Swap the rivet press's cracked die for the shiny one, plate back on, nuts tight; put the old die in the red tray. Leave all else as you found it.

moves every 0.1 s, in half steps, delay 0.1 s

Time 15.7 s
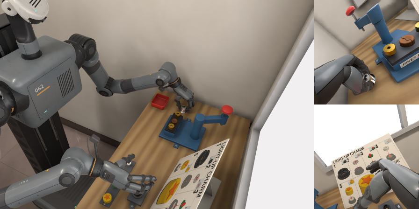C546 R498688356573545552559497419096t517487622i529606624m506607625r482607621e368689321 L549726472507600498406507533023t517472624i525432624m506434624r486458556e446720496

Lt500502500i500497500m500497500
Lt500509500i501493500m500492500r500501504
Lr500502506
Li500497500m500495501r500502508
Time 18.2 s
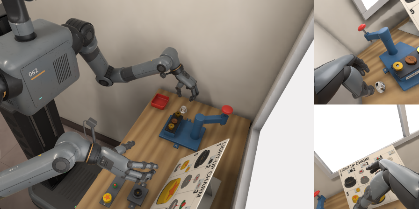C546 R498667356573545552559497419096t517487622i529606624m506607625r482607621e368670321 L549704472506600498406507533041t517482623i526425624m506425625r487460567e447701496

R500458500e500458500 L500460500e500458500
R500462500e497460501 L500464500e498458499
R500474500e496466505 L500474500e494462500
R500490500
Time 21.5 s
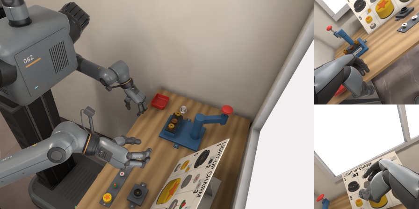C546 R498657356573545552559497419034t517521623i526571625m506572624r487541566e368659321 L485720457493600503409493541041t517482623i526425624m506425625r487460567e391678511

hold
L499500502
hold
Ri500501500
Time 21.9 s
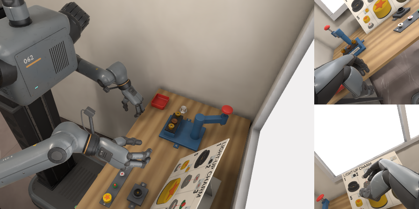C546 R498657356573545552559497419032t517522624i526571625m506572624r487540566e368659321 L483721456492600504410491542041t517482623i526425624m506425625r487460567e390677511

R500498506504500499500
R500492519514496496500
R500484536528492493500e501504503
R501474551544490490500e503506503
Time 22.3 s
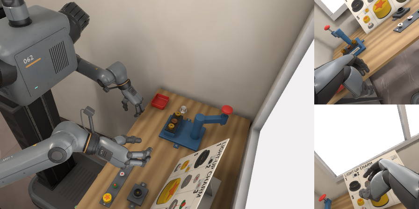C546 R498656358573542555560500420034t517521624i526572625m506573624r487540566e368659322 L483721456492600504410491542041t517482623i526425624m506425625r487460567e390677511

R498462565560488487500e506512506
R495448575577484485500e507516511
R491434575592482486500e508520513
R485420567606480487500e509522516
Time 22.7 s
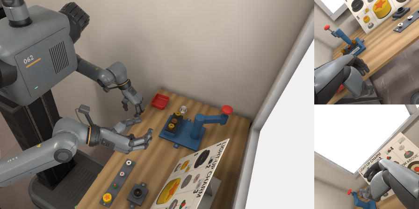C546 R498647372569507572568526432034t517521624i526572625m506573624r487540566e369662323 L483721456492600504410491542041t517482623i526425624m506425625r487460567e390677511

R480408552621478487500e509524516
R477402530634476492500e510524519
R477404505644472495500e512526521
R481414476654470497500e513526524
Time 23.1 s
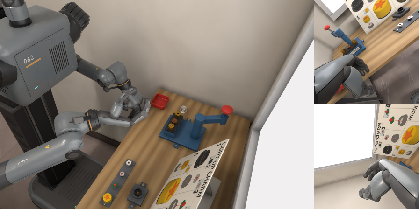C546 R494626383557440557579559484034t517521624i526572625m506573624r487540566e371667327 L483721456492600504410491542041t517482623i526425624m506425625r487460567e390677511

R486436449661470499500e515526524
R493462430666468499500e515522522
R503494418668468499500e517524525
R510528417670470500500e518524527
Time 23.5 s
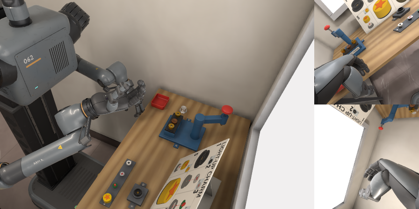C546 R491611370551418475574527561034t517521624i526572625m506573624r487540566e374673333 L483721456492600504410491542041t517482623i526425624m506425625r487460567e390677511

R516566425667476501500e517526531
R518596443661484501500e517524531
R517618464654492503500e517522531
R512632485644502506500e517522531
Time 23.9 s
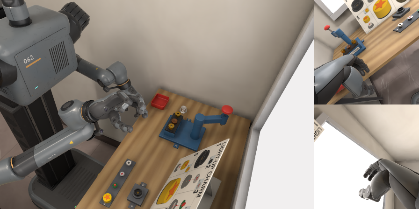C546 R494625352561490421562444555035t517521624i526572625m506573624r487540566e378678339 L483721456492600504410491542041t517482623i526425624m506425625r487460567e390677511

R504636506632510510500e517520531
R496632524618516514500e515518529
R487624538605520516500e514514526
R480610546589522518500e513512524
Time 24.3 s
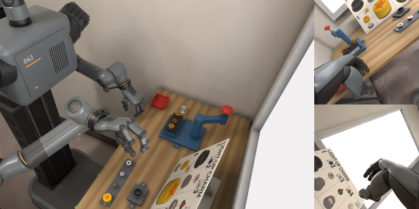C546 R495656353555564446566427482035t517521624i526572625m506573624r487540566e381682345 L483721456492600504410491542041t517482623i526425624m506425625r487460567e390677511

R477592547574524520500e514510522
R476576545557522518500e512508519
R476558538543518517500e510506514
R479542531531514515500e507504511
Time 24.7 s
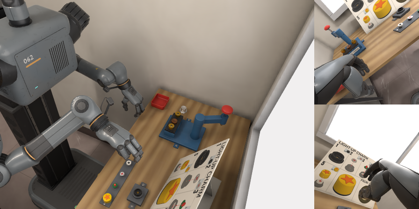C546 R489678365540590483566459437035t517521624i526572625m506573624r487540566e383685349 L483721456492600504410491542041t517482623i526425624m506425625r487460567e390677511

R486526521522510510500e506502508
R492514510511506506500e505502504
hold
R500500500
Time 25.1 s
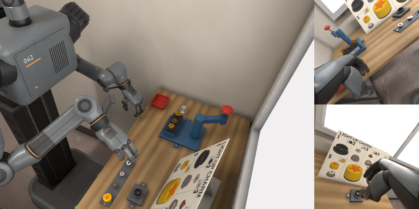C546 R486685370532595496562476426035t517521624i526572625m506573624r487540566e384685351 L483721456492600504410491542041t517482623i526425624m506425625r487460567e390677511

hold
hold
B500500502
B502500511
B505500526
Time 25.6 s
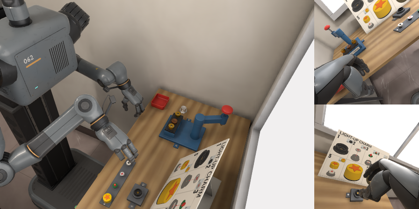C546 R486685370531595496563476426035t517521624i526572625m506573624r487540566e384685351 L483721456492600504409491541041t517482623i526425624m506425625r487460567e390677511

R502500501 B508500542
B511501555
R503500503 B513501564
R503500503 L501500503 B514501570
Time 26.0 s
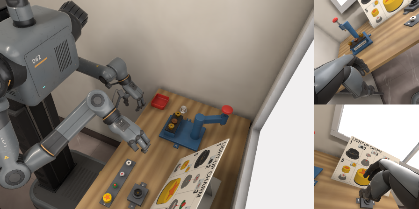C546 R498685382532595500572476435035t517521624i526572625m506573624r487540566e397685350 L484721467492600503405491529041t517482623i526425624m506425625r487460567e385677510

L499500502 B515501573
B515501574
B514501571
B513501564
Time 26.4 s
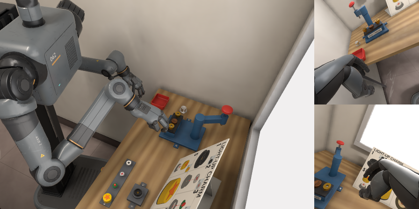C546 R514685406531595507584476452035t517521624i526572625m506573624r487540566e422685353 L481721486491600501401491508041t517482623i526425624m506425625r487460567e376677506

B511501555
B509501543
B506500529
R499500497 B503500513
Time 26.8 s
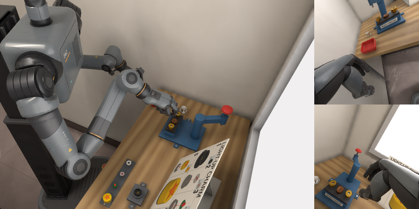C546 R522685425530595511591476465035t517521624i526572625m506573624r487540566e441685358 L477721498491600499401491493041t517482623i526425624m506425625r487460567e369677501

R498500495 L501500498
hold
hold
hold
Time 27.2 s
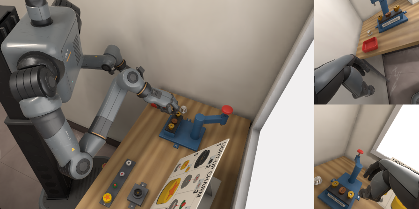C546 R522685425530595512591476466035t517521624i526572625m506573624r487540566e443685359 L477721499491600499401491491041t517482623i526425624m506425625r487460567e369677501

hold
R507514505497506508500
R513530507497512516500
R522546510493518525500
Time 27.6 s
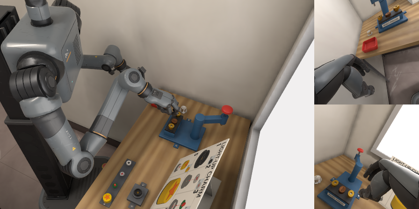C546 R522686426528595511591477465035t517521624i526572625m506573624r487540566e444686360 L477721499491600499401491492041t517482623i526425624m506425625r487460567e369677501

R529556514491522531500
R527554514492520529500
R521546512493518525500
R513532507494512517500
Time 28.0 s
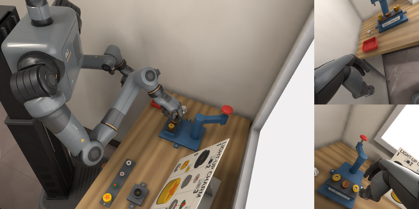C546 R527699428507600502587495452035t517521624i526572625m506573624r487540566e450686372 L477721499491600499401491491041t517482623i526425624m506425625r487460567e369677501

R508518503497508509500
R504508501
hold
hold
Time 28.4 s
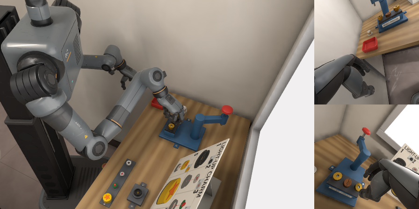C546 R529702429500600500585500447035t517521624i526572625m506573624r487540566e453685377 L477721499491600499401491491041t517482623i526425624m506425625r487460567e369677501

hold
R500512500500510500500
R502524501500520500500
R503538503500532500500e500500525
R503544503500538500500e500500530
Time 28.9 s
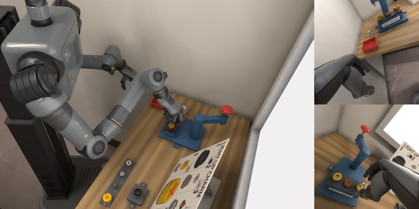C546 R529705429500600500581500441035t517521624i526572625m506573624r487540566e452685379 L477721499491600499401491491041t517482623i526425624m506425625r487460567e369677501

R501540503500526500500
R500528500
R499516497
R501508498
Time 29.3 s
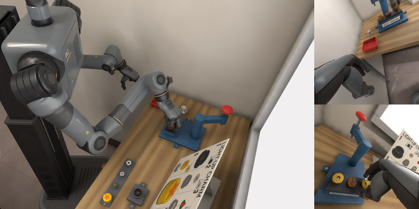C546 R529713430500600500569500428035t517521624i526572625m506573624r487540566e452686383 L477721499491600499401491491041t517482623i526425624m506425625r487460567e369677501

hold
hold
R499500502
hold
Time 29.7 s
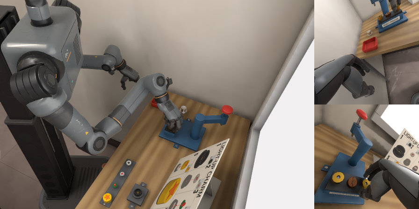C546 R529714429500600500569500428035t517521624i526572625m506573624r487540566e452686383 L477721499491600499401491491041t517482623i526425624m506425625r487460567e369677501

Rt500504499i500498500m500498500
Rt500507499i500495500m500496500
R500502500t500506500m500496500
Ri500495500m500496500
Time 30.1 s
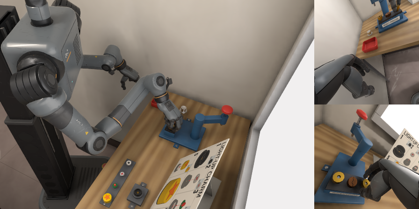C546 R529714429500600500569500428027t517525623i526569625m506570624r487540566e452686383 L477721499491600499401491491041t517482623i526425624m506425625r487460567e369677501

R500502500t500503500i500495500m500496500
Rt500504500i500495500m500501500
Rt500504500i500495500m500501500
Rt500504500i500501500
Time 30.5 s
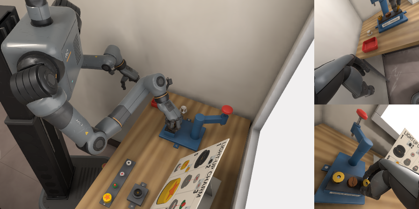C546 R529714429500600500569500428021t517529624i525565625m506568624r487540566e451686383 L477721499491600499401491491041t517482623i526425624m506425625r487460567e369677501

Rt501509497i500494498m500494498r500501499
Rt502518494i499489497m500490497r500500497
Rt502520492i499487496m500489496
Rt502519493m500489497r500500497
Rr500500497
R498500499500492500500r500500497
R498500499500454500500t502520493r500500497
